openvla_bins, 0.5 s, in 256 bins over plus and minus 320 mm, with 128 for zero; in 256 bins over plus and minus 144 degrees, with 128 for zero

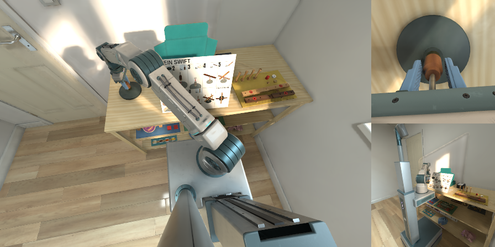R -380 -252 801, 0 41 91, 1 91 -41, 38. Base. Head -7 65. Camera 687, 0 -42 -91

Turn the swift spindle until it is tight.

128 128 128 128 104 76 88 128 128 128 128 128
